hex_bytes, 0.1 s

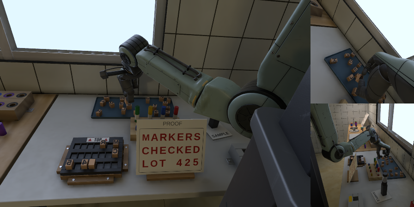R -77 393 639, 13 99 4, -35 1 94, 7, tips 22 38 128, 24 73 131, 8 54 76, -13 51 67. Base. Camera 470, 4 54 84, 100 -8 0

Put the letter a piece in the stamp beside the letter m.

8E46E77CE803810895FFF800800800800800800800800800800800800800800800
